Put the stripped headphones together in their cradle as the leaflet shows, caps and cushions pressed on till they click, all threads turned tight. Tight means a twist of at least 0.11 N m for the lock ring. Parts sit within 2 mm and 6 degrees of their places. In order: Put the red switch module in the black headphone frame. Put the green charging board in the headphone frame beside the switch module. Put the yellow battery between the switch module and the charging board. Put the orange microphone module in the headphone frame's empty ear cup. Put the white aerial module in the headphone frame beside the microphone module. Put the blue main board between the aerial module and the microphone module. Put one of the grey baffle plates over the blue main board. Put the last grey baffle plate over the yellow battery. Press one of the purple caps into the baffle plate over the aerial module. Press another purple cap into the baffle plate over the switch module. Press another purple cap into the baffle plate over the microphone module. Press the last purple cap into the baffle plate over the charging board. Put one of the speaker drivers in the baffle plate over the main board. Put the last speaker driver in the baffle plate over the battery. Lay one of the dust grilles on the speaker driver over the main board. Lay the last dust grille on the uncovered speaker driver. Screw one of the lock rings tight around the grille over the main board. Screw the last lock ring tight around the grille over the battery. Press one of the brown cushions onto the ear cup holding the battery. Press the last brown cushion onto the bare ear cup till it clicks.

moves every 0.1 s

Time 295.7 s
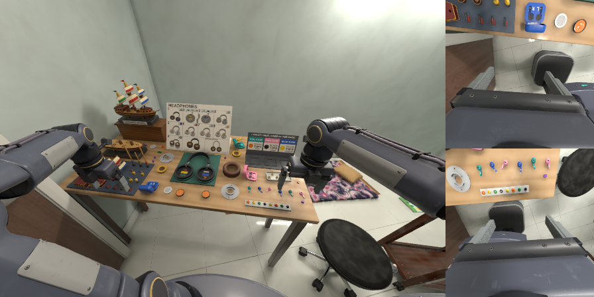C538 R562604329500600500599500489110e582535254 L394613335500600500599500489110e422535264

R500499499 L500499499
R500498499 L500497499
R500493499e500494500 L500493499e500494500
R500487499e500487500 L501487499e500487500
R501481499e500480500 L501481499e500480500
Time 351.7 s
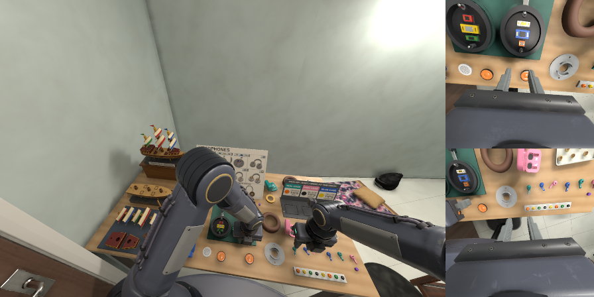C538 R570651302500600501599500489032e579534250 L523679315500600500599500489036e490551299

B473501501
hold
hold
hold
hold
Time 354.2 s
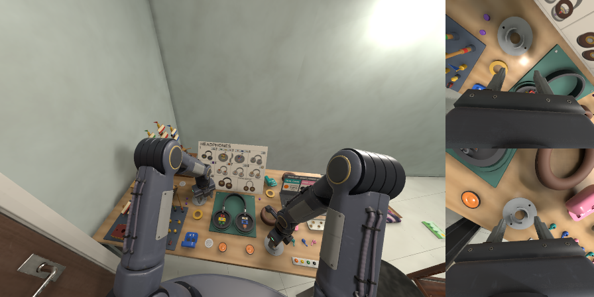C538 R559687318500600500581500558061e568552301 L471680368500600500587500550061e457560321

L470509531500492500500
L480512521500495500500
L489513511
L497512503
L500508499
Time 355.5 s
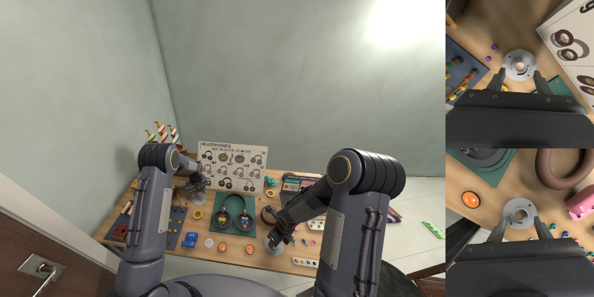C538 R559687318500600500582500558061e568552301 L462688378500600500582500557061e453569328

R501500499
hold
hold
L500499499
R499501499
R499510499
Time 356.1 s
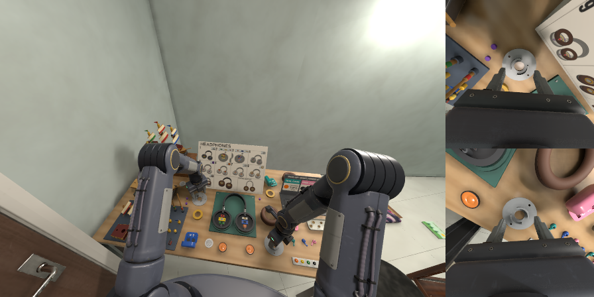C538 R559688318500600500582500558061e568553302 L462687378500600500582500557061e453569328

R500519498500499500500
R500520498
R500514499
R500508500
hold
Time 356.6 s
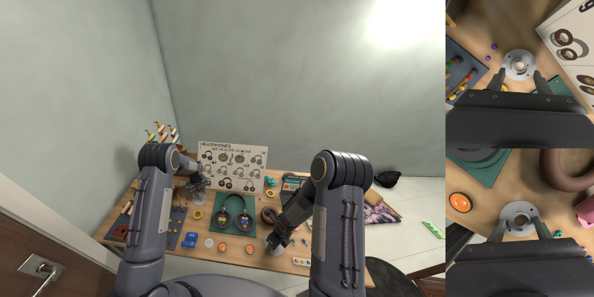C538 R559696318500600500581500559061e564559309 L462687378500600500582500557061e453568328

R500501499
hold
hold
hold
R500499499501500500481
hold
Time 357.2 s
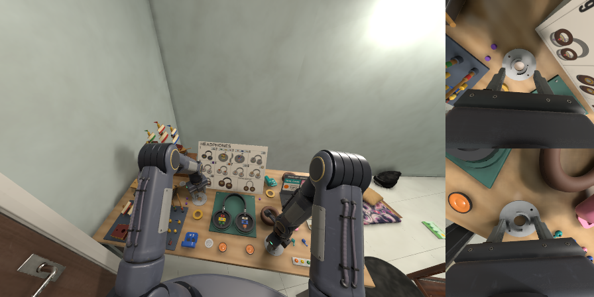C538 R559696317500600500581500559061e564559309 L462687378500600500582500557061e453568328

hold
hold
hold
hold
R499492499
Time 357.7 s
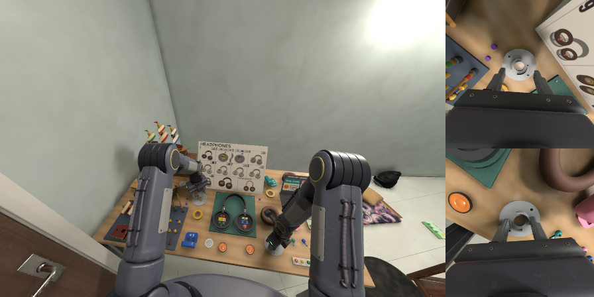C538 R559696317500600500581500559045e563559309 L462687378500600500582500557061e453568328

R499479499
R494468504500499500500
R484463511500498500500
R470468522500497500500
R457479532500496500500
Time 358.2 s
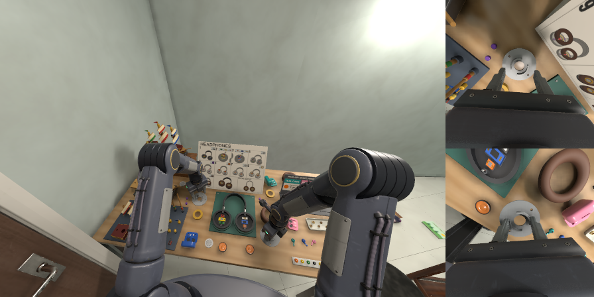C538 R553682322500600501580500561045e566549299 L462687378500600500582500557061e453569328

R450490539500496500500
R448497539500496500500
R456501533500497500500
R464504527500498500500
R477508517
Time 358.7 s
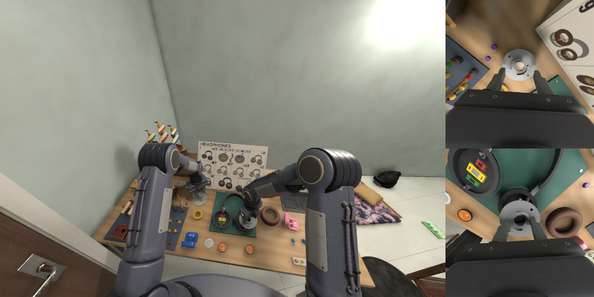C538 R529680340501600500576500565045e554555306 L462687378500600500582500557061e453568328

R489512508
R498511501
R501507499
hold
hold
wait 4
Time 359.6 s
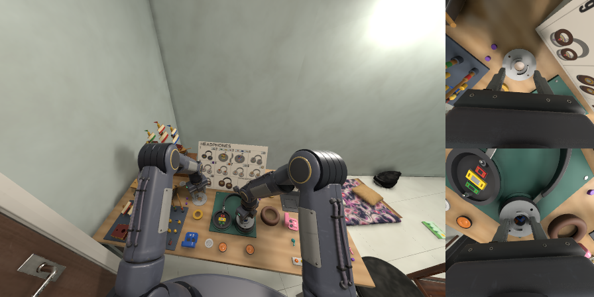C538 R527685342500600500576500565045e551559310 L462687378500600500582500557061e453568328

R501501498500498500500 L500510498
R501504498 L500521498
R501508498 L500522498
R500510499 L500514500
R500509498 L500508499
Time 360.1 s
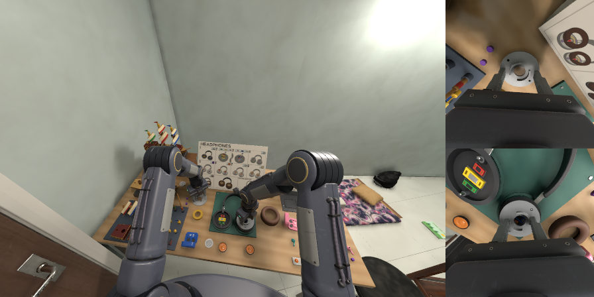C538 R527688342500600500574500567045e551561311 L462695378500600500582500557061e454574331

R500505499 L500503499
R500502499
hold
hold
R500499499
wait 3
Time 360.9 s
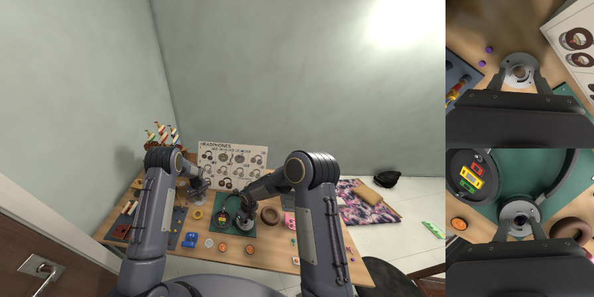C538 R527689342500600500574500567045e550561312 L462696378500600500582500557061e454574331

R500500499500500500510 L500500499500500501481
R500500499500500500506
hold
hold
hold
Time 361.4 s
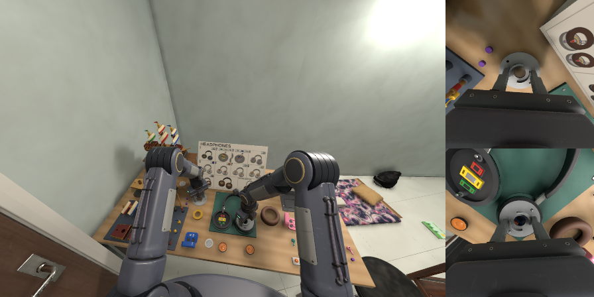C538 R527689342500600500574500567051e550562312 L462696378499600500582501557045e454574331

hold
R501495499 L501494499501501500500
R501487499 L501481499501503500500
R503481502501501501500 L504469495500509500500
R508481510501505501500 L513462487500522500500
R517487520500512500500 L523466477499535500500
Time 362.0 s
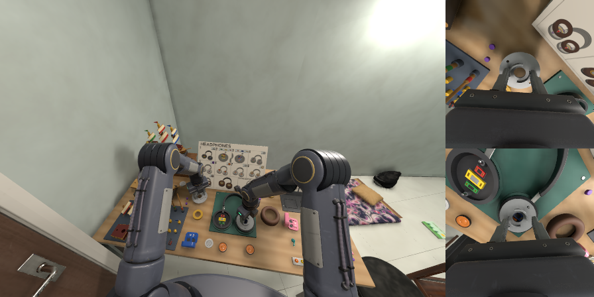C538 R528683343500600501576500565051e554558309 L464686376500600500590500544045e453566327

R526492534500522500500 L533476469500545500500
R533496542500530500500 L537489464499550500500
R537498547500536500500 L539496462500553500500
R536499546500536500475 L538499462500552500500
R534501543500532500500 L539500461500551500500
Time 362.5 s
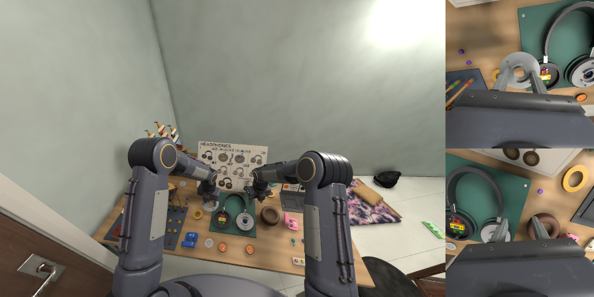C538 R542681363500600500597500523051e559564314 L481680360500600500594500467045e455558320

R528504537500525500500 L538501463500544501500
R522508528501518500500 L532504468500533501500
R513510518501510500500 L523507477499521500500
R506511507501504500500 L511511488499509499500
R501511501 L502512496
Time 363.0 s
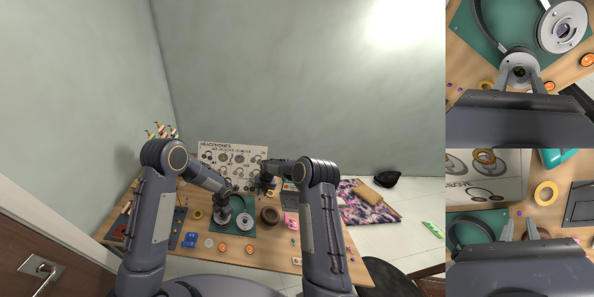C538 R553685378499600500599501489026e561574319 L497683345499600500558500418045e462558319

R500507499 L499508499500500500500
R500503499500500499500
hold
R499499499
hold
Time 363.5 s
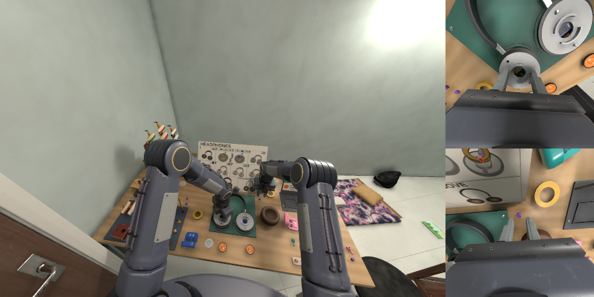C538 R554687378500600500599500489026e560575320 L497685345499600500558500418045e463560320

hold
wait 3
R499511499 L499502500
R498522499 L499504500501500499500
R498524499500501501500 L499508500
R499516499 L499510499
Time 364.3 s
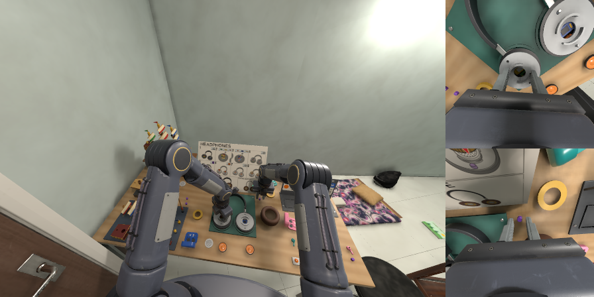C538 R553693378500600500599500489026e560580322 L497686345500600501558500419045e464561321

R500508499 L500509499
R500503499 L500505499
L500502499
R500500499
hold
hold
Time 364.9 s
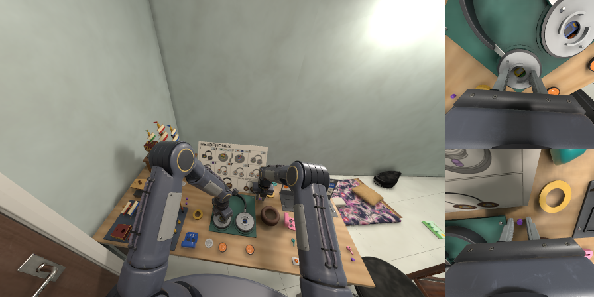C538 R553697378499600500599501488026e560582323 L497689345500600501558500418045e465562322

L500499499
hold
hold
hold
R499499499500500500474 L500500499500500500510
L500500499500500500506
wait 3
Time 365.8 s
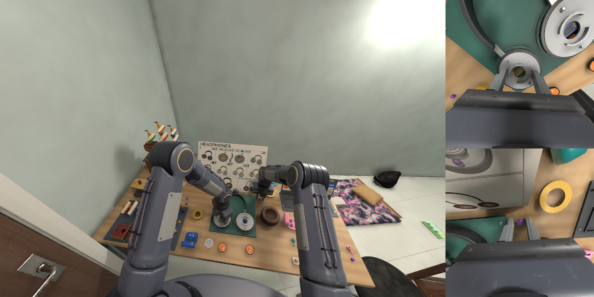C538 R553697378499600500599501488026e560582323 L497689345500600500558500418055e465562322

hold
hold
hold
hold
hold
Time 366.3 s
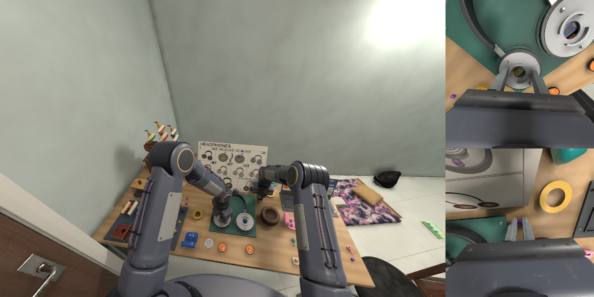C538 R553697378499600500599501488011e560582323 L497689345500600500558500419051e465562322

R500499499 L499498499
R500489499 L499490499
R499476498 L498480500
R493466492 L489472506500504500500
R484463483 L475470513500508500500
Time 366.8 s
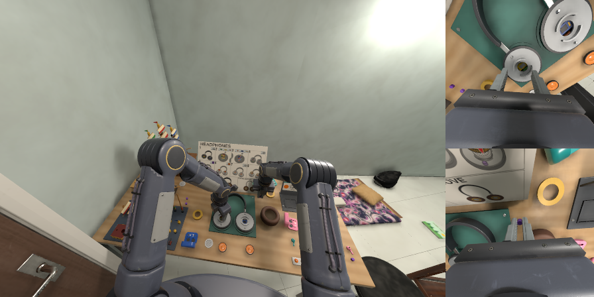C538 R552689377499600500599501488011e560576320 L495683346500600501556500417051e460558319

R472470471500499499500 L461472522500512500500
R462481461 L452475529500516500470
R458492456 L447477532500520500500
R459498456 L446478533500521500500
R466503463499500500500 L446478533500522500500
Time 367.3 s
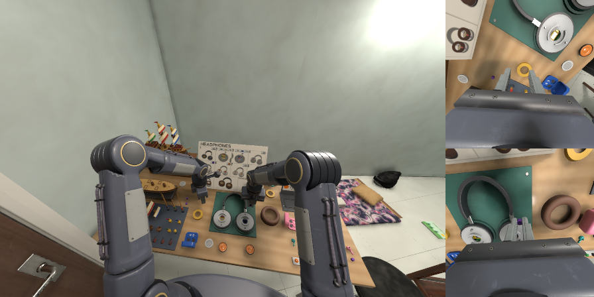C538 R533680356500600500599500489011e550560311 L469669362501600500527500404031e437555316

R475506473 L447479532501522500500
R486510483 L449485531501521501500
R495512493 L455496528500518501500
R500510498 L465515522500515501500
R501505500 L475533515500512500500
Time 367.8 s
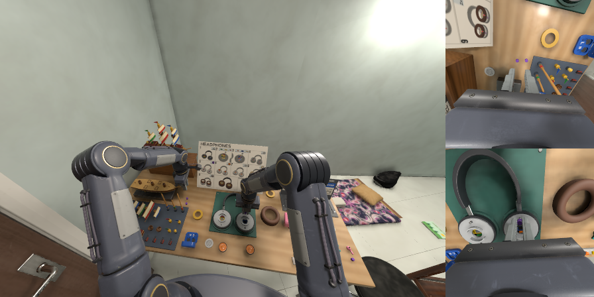C538 R528685351500600500599500489011e544561311 L445668376500600500494500400021e423561316

L487545507501509500500
L496547502501505500500
L501536500
L501524499
L501512499
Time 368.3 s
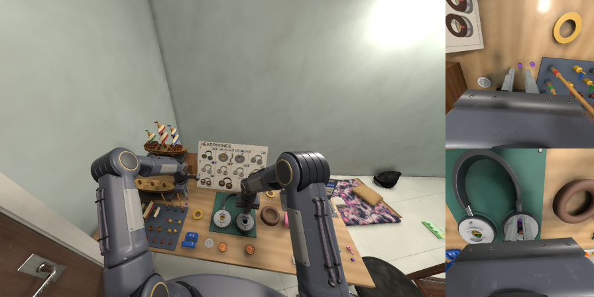C538 R528686351500600500599500489011e544561311 L443687378500600500488500401021e422573324

L501504499
hold
L501500499
hold
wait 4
R501501499 L501511499
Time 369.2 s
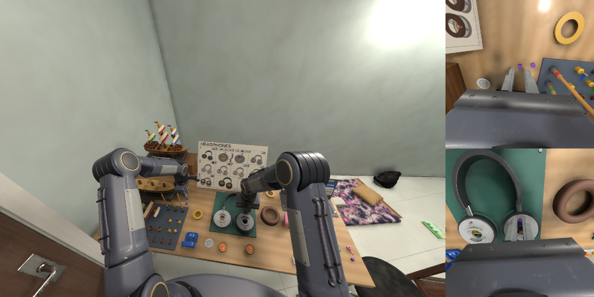C538 R528686351500600500599500489011e544561311 L443688378500600501488501401021e422574325

R501503499 L501521499
R501506499 L501523498499500501500
R501508499 L500515499
R501508499 L501508499
R501507499 L500503499
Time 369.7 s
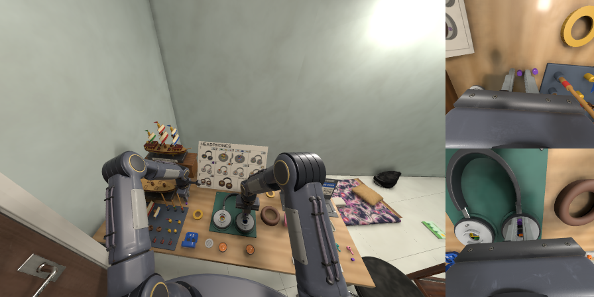C538 R528689351500600500599500489011e544563313 L443697378500600500488500401021e423580329

R500509499
R500511499
hold
hold
hold
hold
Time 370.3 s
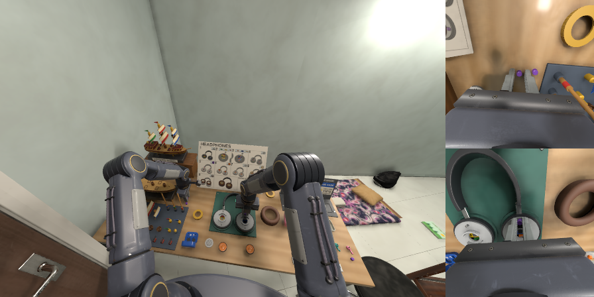C538 R528689352500600500599499489011e544564314 L443697378500600500488500401021e423580330

R501507499
R501503499
R501502499
R500501499501500500510 L501498499500500500479
R500500498501500500509
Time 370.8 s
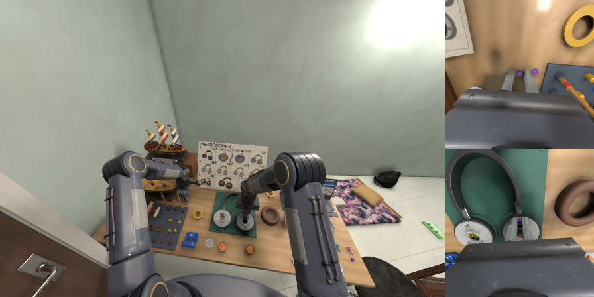C538 R528689351500600500599500489011e544563313 L443697378500600500488500401021e423580329

hold
hold
hold
hold
R501498499 L500497499
R501488499 L500487499
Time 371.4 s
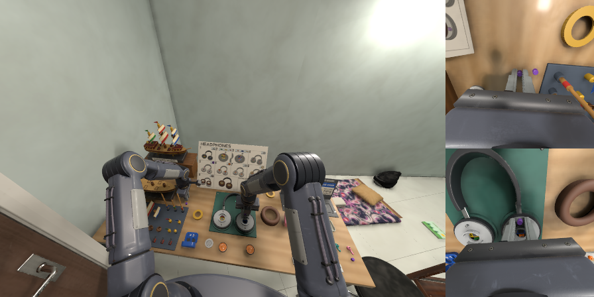C538 R528689351500600500599500489020e544563312 L443696378500600500488500401011e423580328

R503477498 L501474499
R515473493 L501456499501498500500
R530477486 L502445498500495500500
R546486480 L509445495500487500500
R557493476500500500506 L518452492500478500500
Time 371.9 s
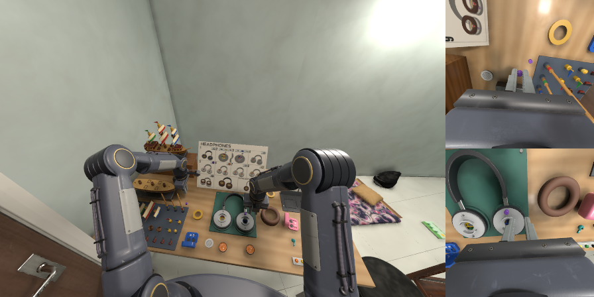C538 R539678346500600500599500489020e553554305 L445675377500600500497500400011e424566320

R562499474 L531470485499471500500
R562500473 L542487480499465500500
R562500473 L552502476500458500500
R563500473 L557511475500453499500
R563500472 L558516474500451499500
